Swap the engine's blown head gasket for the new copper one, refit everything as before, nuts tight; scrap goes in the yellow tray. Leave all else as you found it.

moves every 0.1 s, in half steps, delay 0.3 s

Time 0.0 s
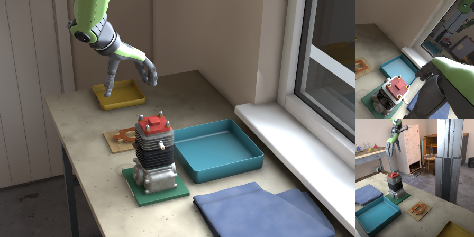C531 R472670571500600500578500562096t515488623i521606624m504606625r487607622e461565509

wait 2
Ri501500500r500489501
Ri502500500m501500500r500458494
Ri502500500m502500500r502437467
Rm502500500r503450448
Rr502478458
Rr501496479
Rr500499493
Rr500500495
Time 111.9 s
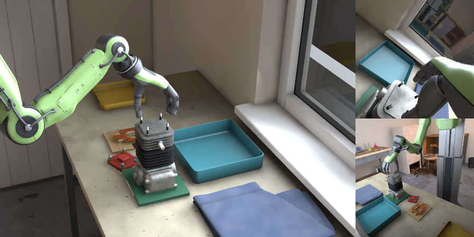C531 R487698588503599490594500534074t515504625i521592625m504593625r488594621e412679539

R498504501499498498500t501487498i500510499m500513500r500510500
R498506501
R498508501i500505500r500506500
R500512500i500504500r500504500
R500514500500500500500t500499500
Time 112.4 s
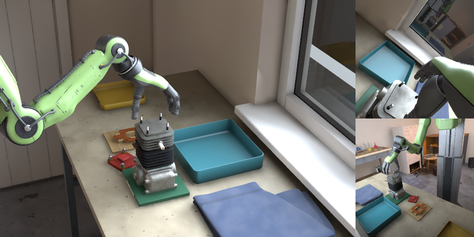C531 R487699588504599490594500535095t515492624i521601625m504603626r488602622e411679539

R500516500
R498516501
R498518501501500502500
R500520500
R500522500
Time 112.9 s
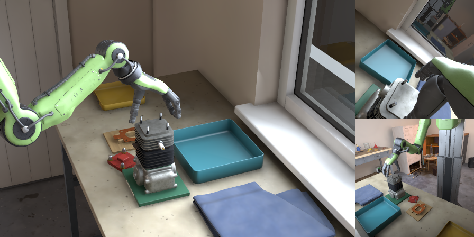C531 R487702588504599490593500536096t515487623i521604625m504606625r488607621e410679539

R500522500502500499500
R500522500
R500520500
R500520500
R500516500502500499500
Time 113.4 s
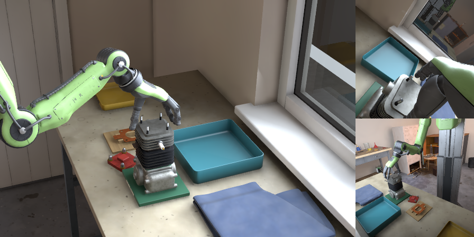C531 R487708588503600491593500536096t515487623i521604625m504606625r488607621e409680538

R498512501
hold
R500502500
hold
hold
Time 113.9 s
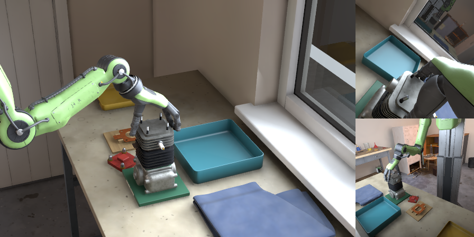C531 R487712588503600492593500536096t515487623i521604625m504606625r488607621e407680537

hold
Rt500508502i500492501m500492500r500491500
Rt500512502i500488501m500488500r500488500
Rt500511501i500495501m500488500r500488500
Rt500501500i500505499m500501500r500498500
Rt500515503i500499501m500499500r500499500
Rt500530503i499488503m500495501
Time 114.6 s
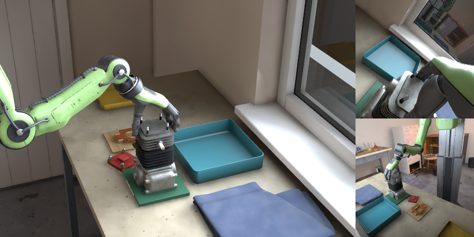C531 R487712588503600492593500536089t515494624i521597626m504598625r488597621e407680537

Rt501540500i499480503m500490500r500494501
Rt501537500m500489500r500492501
Rt501537499i500480503
Rm500489500
hold
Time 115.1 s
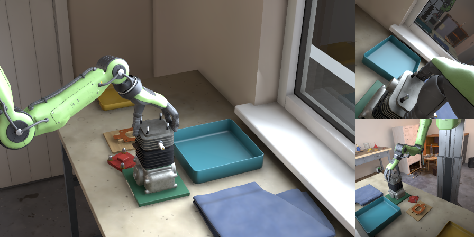C531 R487712588503600492593500536088t515497625i521600626m504598626r487598621e407680537

hold
R500498500498498501500
R500496500
R501494502498498501500
R500490500
R501486502
R501482502
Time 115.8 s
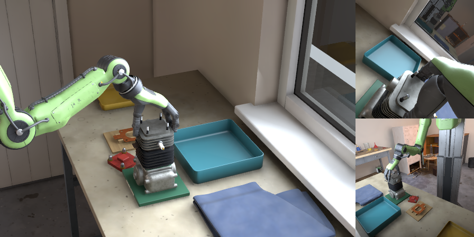C531 R487712588503600491593500536087t516497625i521599626m504598625r487598621e407680537

R498482501t498536499
R498482501
R500482500500502500500
hold
hold
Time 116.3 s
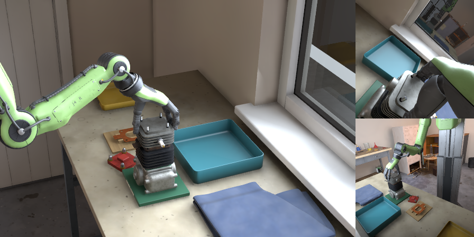C531 R487711588503599490593501537087t517497625i521600626m504598625r487598621e408680538

R498496501
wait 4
R496494499
hold
hold
R498496501t497536499r501492501
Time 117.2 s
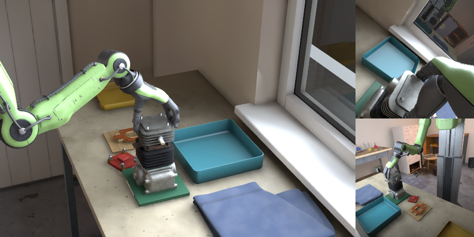C531 R487709588503599490593501536087t516497625i521599626m504598625r487598621e408680538

R498488501
R498476501
R500466500499502498500
R500462500
R498462501500504500500
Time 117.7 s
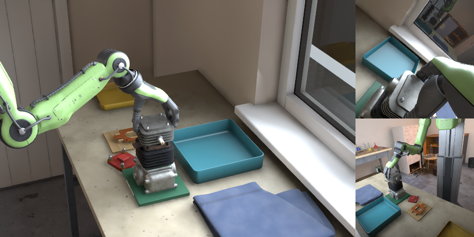C531 R487708588503599490593501536087t515497625i521600626m504598625r488598621e408680538

R498462501
R500464500500504500500
R500462500
R499460498500504500500
R499456496500504500500t500536500r500492501
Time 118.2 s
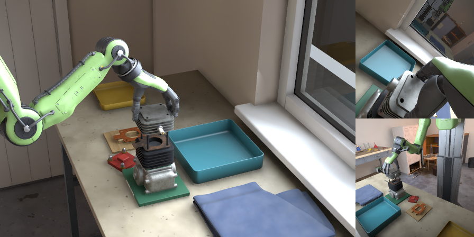C531 R487700588503599490594500534087t515497625i521599626m504598625r488598621e411679539

R504456482500512500500
R512464460498524501500
R521476439499534502500
R525492425499540502500
R528502418500542500500
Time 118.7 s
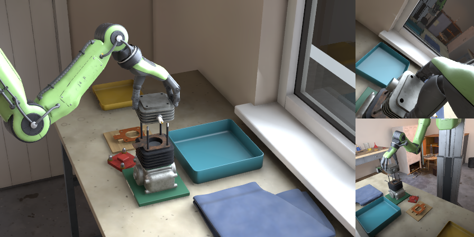C531 R487691586502600490596500529087t515497625i521599626m504598626r487598622e415677539

R529506416499542498500
R528516420499540498500
R527536424499536498500
R524552429498530499500
R522560434498524499500
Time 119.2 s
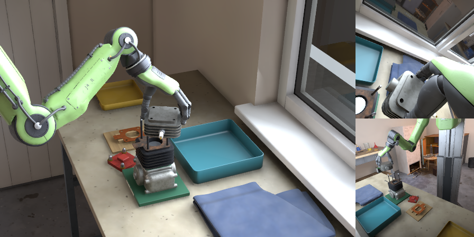C531 R494690568498600490600501494087t515497625i521599626m504598626r487598622e421672527

R517566441499516498500
R515570448499510498500
R513576457500502500500
R511580464500494500500t501536500i500482503r500493501
R505584474500486500500
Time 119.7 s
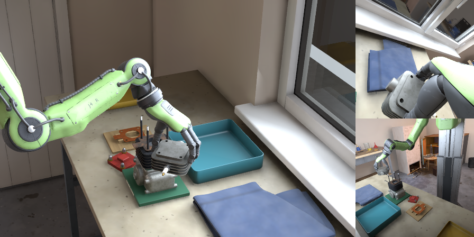C531 R501707548496599491595500468087t515497625i521599626m504598626r487598622e421670517

R502586483500482500500
R497586490500478500500
R495582497499476498500
R496570501499478498500
R497554503499482498500
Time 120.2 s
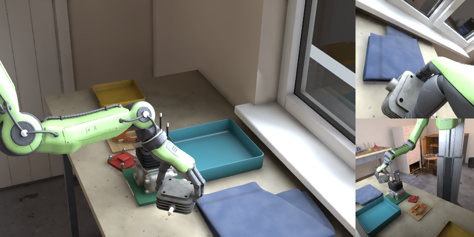C531 R504731540496599490597501476087t516497625i521600626m504598626r487598622e417671515

R499538504499486498500
R497530503499490498500
R497518503
R496506501500498500500
hold
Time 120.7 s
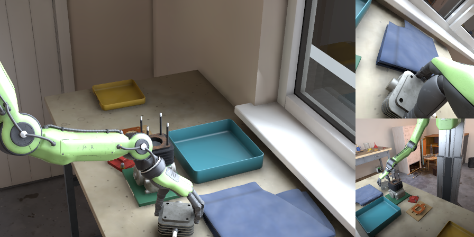C531 R503747540499599489600500493087t516497625i521600626m504598626r487598622e415674519

hold
R498502501500500500500t499527501i500486503m500492500r501495501
Rt499509501i500495501m500497500r500498500
Rt500499500i500501500m500501500r500501500
Rt500498500i500501500m500502500r500502500
Rt500498500m500504500r500504500
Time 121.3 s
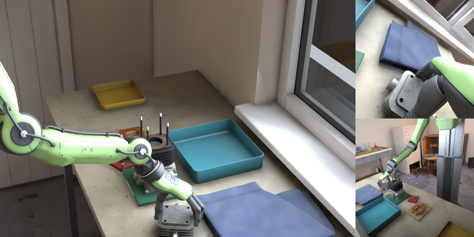C531 R503749540499599490600500495087t516497625i521600626m504598626r487598622e415674520

Rt500498500m500505500r500505500
hold
hold
hold
hold
hold
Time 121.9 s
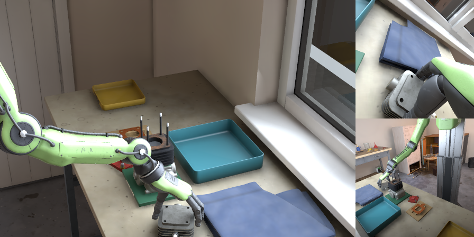C531 R503749540499599490600500495096t516491624i521602625m504604626r487603622e415674520

hold
hold
hold
Ri500498500
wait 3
Ri500499501
hold
Ri500499500
hold
R498500501
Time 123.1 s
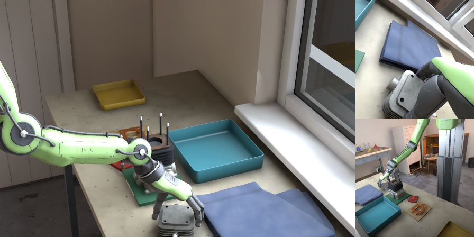C531 R503750540499599490600500495096t516491624i521602625m504604626r487603622e415674520

hold
hold
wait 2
Ri501501499
Ri501502499
hold
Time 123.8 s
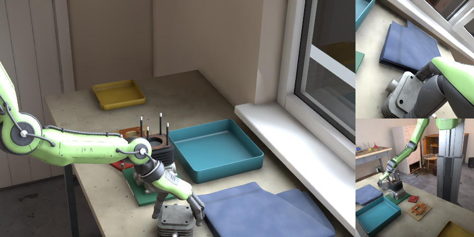C531 R503749541500599490600500495096t516491624i521600626m504604626r487603622e415674520

Rt500501500
Ri500502499
hold
Ri500502499
hold
Ri500503499
hold
hold
Rt500499500
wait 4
Ri499501500
hold
hold
Rt500499500m500502500r500503500
Rt499498500i501501500
Rt499498499i501502499
hold
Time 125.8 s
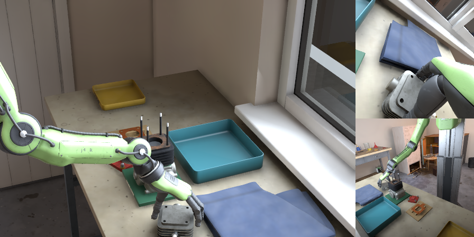C531 R503750540499599490600500495096t516490624i520603625m504604626r487604622e415674520

Rm500501500
Rt500499500i500503499
Ri500504499
Ri500505498
Ri500502499
hold
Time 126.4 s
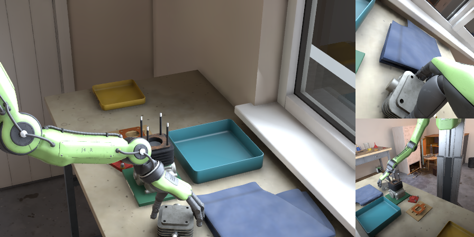C531 R503749540499599490600500495096t515488623i521603625m504606626r487606622e415674520

hold
R502500499
hold
R502500501
hold
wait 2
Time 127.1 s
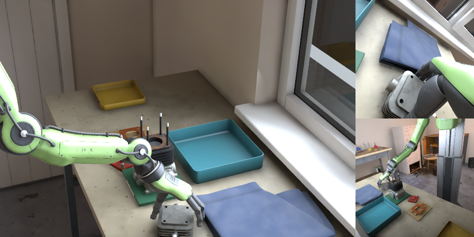C531 R503750540499599490600500495096t515488623i521606624m504606626r487606622e415674520

R500486500498500501500
R502472499496500501500
R502460499494500500500
R501450502494500500500
R499442502492500500500
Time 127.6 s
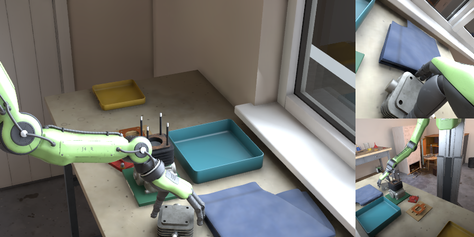C531 R503748540499599489600500495096t515488623i521606624m504606626r487606622e415674520

R499440502492500500500
R499450502492500500500
R499464502494500502500
R499480502
hold
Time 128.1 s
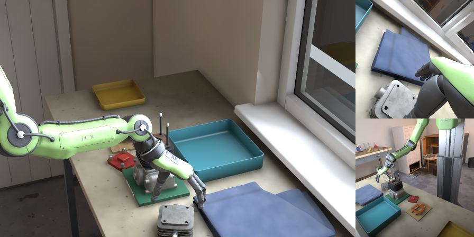C531 R503734540500598483600500495096t515488623i521606624m504606626r487606622e415672515

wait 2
Rm500499500
R500500500i499500500m500482499r500493501
Ri496500500m500455486r501461496
Ri495500500m502444462r502437470
Rm502461455r502447449
